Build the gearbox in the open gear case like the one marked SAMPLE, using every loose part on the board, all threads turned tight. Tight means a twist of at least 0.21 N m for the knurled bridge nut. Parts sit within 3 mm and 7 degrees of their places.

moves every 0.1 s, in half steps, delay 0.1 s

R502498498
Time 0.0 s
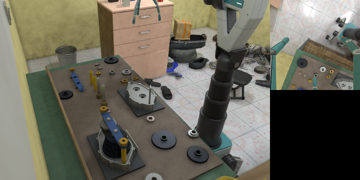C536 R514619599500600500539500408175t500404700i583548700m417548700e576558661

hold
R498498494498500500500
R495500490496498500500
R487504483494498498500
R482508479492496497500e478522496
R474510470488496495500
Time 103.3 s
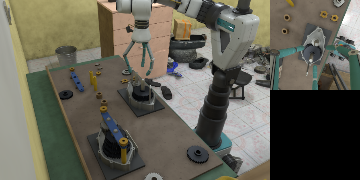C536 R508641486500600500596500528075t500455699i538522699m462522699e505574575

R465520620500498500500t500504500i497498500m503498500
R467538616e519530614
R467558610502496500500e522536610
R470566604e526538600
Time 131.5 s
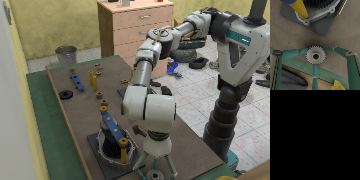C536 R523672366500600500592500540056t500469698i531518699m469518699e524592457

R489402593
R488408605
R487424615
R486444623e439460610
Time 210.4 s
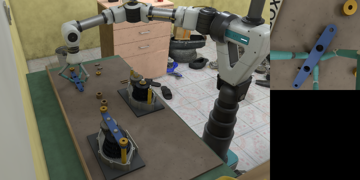C536 R425686513500600500588500547028t500476666i515511664m485511665e501597560

R531454488i496494498e507478517
R558444478t500508496i499495499m502495498e515472533
R587440471t500507497i501496500m499496499
R607438464500498500500t500505498i503497500m497497500
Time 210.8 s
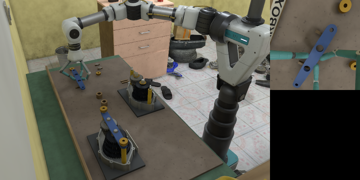C536 R431679511500600500588500547027t500476667i514512665m486511665e503592565

R620440459i503497500
R622440455i502496500
R622440455t500507497i499495499m501495499
R622440455t500509496i496495498m504495498
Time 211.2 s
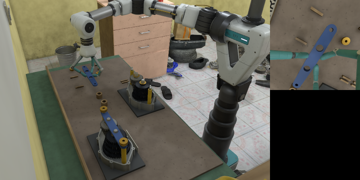C536 R450669504499600500588501548029t500475667i516512665m485512665e508589574

R622440455
R624442457t500508497i498496499m502496499
R622442457t500507497i500496499m500496499e511480511
R622442455t500506498i501497500m499497500
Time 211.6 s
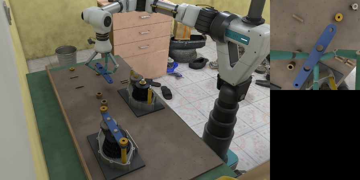C536 R470660497499600500588501548028t500476667i514512665m486512665e510586577

R624440455t500505498i502498500m498497500
R624442455t500504498
R626452456500502498500
R624466457t500505498i500497500m500497500
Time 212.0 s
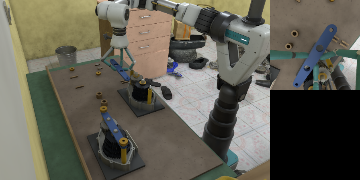C536 R491650490499600500588501548030t500475667i515512665m485512666e510582576

R616482459t500507497i498496499m502496498e490482475
R603492464t500508497m503496498e490482475
R580498472t500507497m502496498
R556498480i500497499m500497499
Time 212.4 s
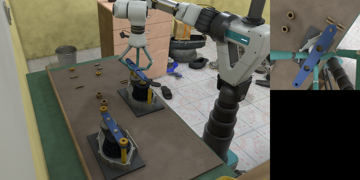C536 R509648483499600500588501547028t500475667i515512665m485512665e508578571

R531498490t500505498i501497500m499497500
R514498495t500504498i502498500m498498500
hold
hold
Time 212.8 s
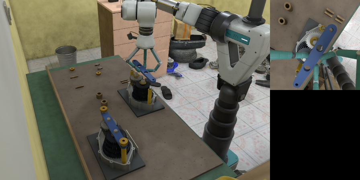C536 R514648481500600500588500547030t500475667i515512666m485512666e507578569

Rt500506498i499496499m501496499
Rt500508497i498495498m503495498
R498504496i497495498
R489516491500498500500t500507497i499496499m502496499
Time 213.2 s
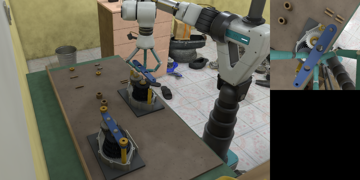C536 R514648481500600500588500547028t500476667i515512665m485512666e507578569

R483524489t500506497i500497500m500497499
R487526491t500505498i502498501m499498500
R492522493t500504498m498498500
R500520498i502498500m498498500
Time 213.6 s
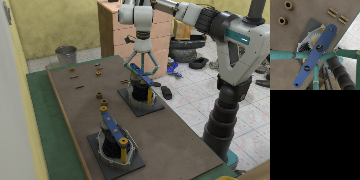C536 R512653480500600500588500548030t500475667i515512666m485512666e506580568

R502518498
R504518498t500505498i500497499m500497499
R502516498t500507497i498496498m502496498
R504516498i497495498m503495498
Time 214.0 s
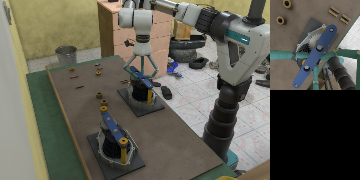C536 R511656480500600500588500548030t500475667i515512666m484512665e506581568

R504514500
Ri499496499m502496499
Rm500497499
Rt500506498i500497500m500497500
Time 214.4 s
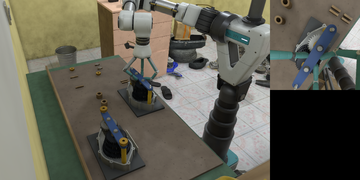C536 R512658480500600500588500548029t500475667i515512665m485512665e506582568

Rt500505498i501497500m499498500
hold
Rt500504499i501498500
Rt500501500i500499500m500499500
Rt500499500i500500499m499500500
Rt500499500i501501500
Rt500498500i502501500m498501500
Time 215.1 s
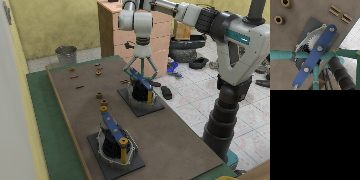C536 R512658480500600500588500548031t500474668i515513666m484512666e506582568

Rt500498500i503501500m497501500
R502498498t500495503i507503500m493504500
Ri507502501m493503501
Rt500499499i506501501m494501501
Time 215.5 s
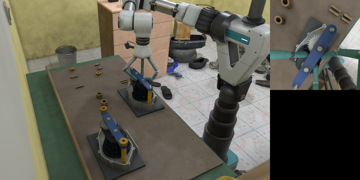C536 R512658480500600500588500548041t500470670i521515666m479515666e506582568

hold
Ri502500501
R504486500m499500501
R504474500
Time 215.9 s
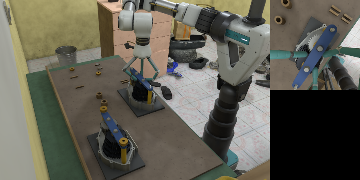C536 R512658480500600500588500548046t500470668i525515667m475515667e506582568

R502458498
R502448498e508478507
R502452498e508478505
R504464500e506488502
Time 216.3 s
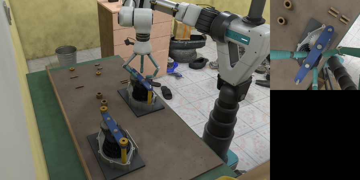C536 R511652480500600500588500548047t500470668i525515667m474515668e506579568

R504478500
hold
hold
hold
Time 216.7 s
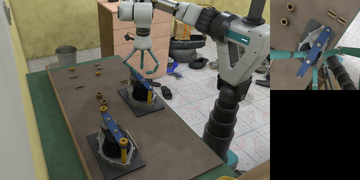C536 R511648480500600500588500548047t500470668i525515667m474515668e507578568

R491496513500496500500t500503500i498498500m502498500
R475494532500490500500t500508500i493496500m507496500
R453492559500482500500t500512500i490494500m510494500
R436492577500476502500t500502499i498499499m503499499
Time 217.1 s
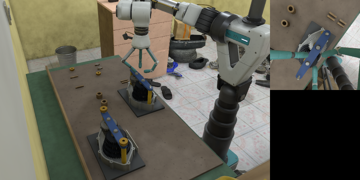C536 R508647484500600500585500552032t500478668i519511667m480511668e509580573

R423494590500470502500t500505497i494496497m506497497
R420500596502464502500t500503500i497498500m503498500
R420512596502462500500t500504499i496498499m504498499
R423528592502460500500t500505498i494497498m506496498e545532562
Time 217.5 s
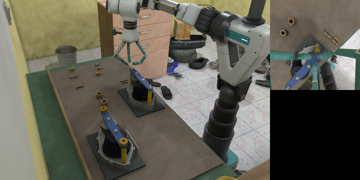C536 R494648500500600500574500567021t500483666i515508666m485509666e516586585

R425544590500458500500t500500501i500500501m500500501e544530554
R425552588500456502500t500503499i497498499m503498499
R427558587500456502500t500498503i503501503m497502503
R427558587502456502500m498501501
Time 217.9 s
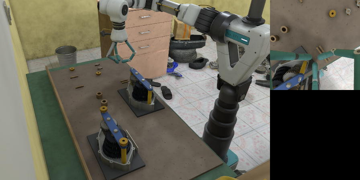C536 R481656515500600499555500583016t500485666i512507666m488507666e523591593

R429560587502456502500t500498502
R429558587500458502500i501501500
R429558587500458502500
R427558587500460502500
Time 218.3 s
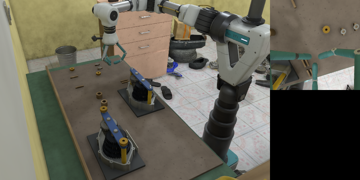C536 R468667530501600499533500594021t500483668i515508667m485508667e526594597

R427558585500460502500
R429558583502464502500
R438552575502470502500
R447542566502476502500
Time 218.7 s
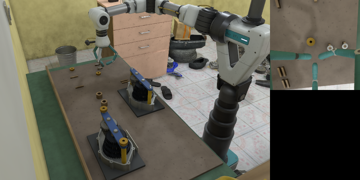C536 R455677544501600499512500599021t500483668i515508667m485508667e527596597

R462530549500482502500
R475520532500488502500
R487510517
hold
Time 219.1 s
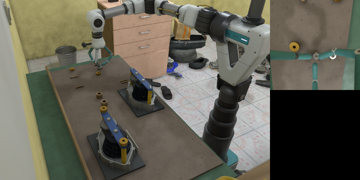C536 R449682551500600499503501600021t500483668i515509667m485508667e526597597

hold
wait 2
R506506498
R506514496
R506518496
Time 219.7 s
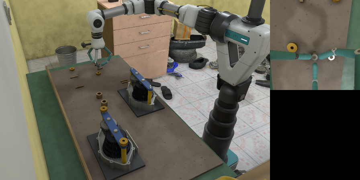C536 R449683551500600500503500600021t500483668i515509667m485508667e526597597

R504514496
hold
hold
R504498500
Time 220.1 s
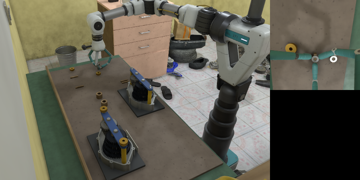C536 R450685551500600500503500600021t500483668i515509667m485508667e526597597

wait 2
Rt500505500i496498500m504498500
hold
Ri496498500m504498500
Rt500502498i497498498m503499498
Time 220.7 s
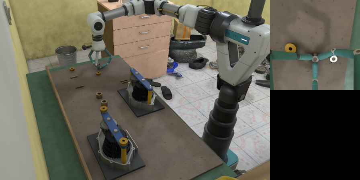C536 R450685551500600499503501600014t500487668i512507668m488507667e526597597

Rt500503497i496497497m504497497
hold
R504490498t500504498i494497497m505497497
R504478496t500505498m506497497
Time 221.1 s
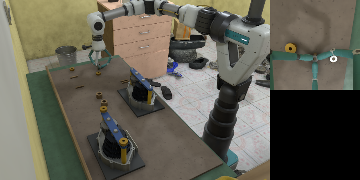C536 R450685551500600499503501600013t500488666i512506667m488507667e526597597

R511462487t500506498i493497497m507496497
R525448468t500506497i492496496m508495496
R544438445
R560436422t500507496i490495495m509494495e502488502
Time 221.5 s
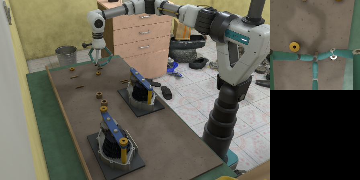C536 R452680548500600499503501600013t500488667i512506667m489507667e527597598

R573436409e496486498
R578438400t500509495i489494494m510493494e490486493
R580440398e483486487
R578440398e477486480
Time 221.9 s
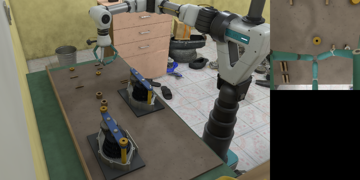C536 R463669533499600500503500600013t500488667i512506667m489507667e526594597

R578438400i488494494m511493494e474482476
R580438400e474478472
R580438400e471472464
R580440400
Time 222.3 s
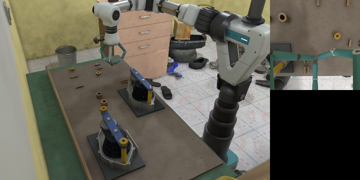C536 R476659516499600500503500600013t500488667i512506667m489507667e521590592

R580442398
R580444398
R580452396
R583466392e457466432
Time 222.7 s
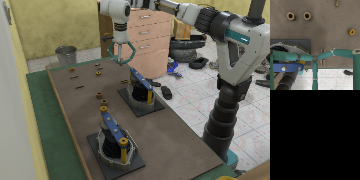C536 R489650499499600500503500600013t500488667i512506667m489507667e514584582

R585480390e456464420
R587488388e456466414
R587490390e459468407
R589490391e462470399
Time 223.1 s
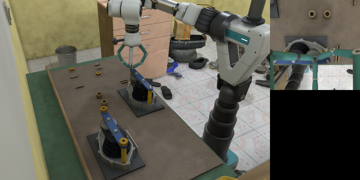C536 R503647480499600500503500600013t500488667i512506667m489507667e506578566

R582492396e468472399
R576492406e475472406
R560494424
R544494445i487494493
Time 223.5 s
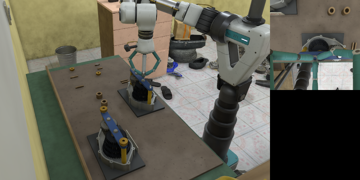C536 R517646463499600500503500600013t500488667i512506667m489507667e501572548

R529496466
hold
hold
hold
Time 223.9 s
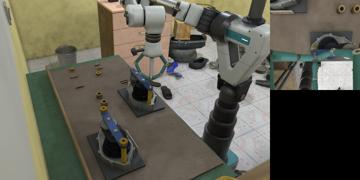C536 R521645457500600500503500600013t500488667i512506667m489507667e500571543

hold
R504512498
R504526498
R504536498
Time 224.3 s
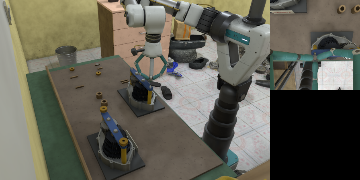C536 R521646457500600500503500600013t500488667i512506667m489507667e500572543

R504534498
R504528498
R504524500
R504520500
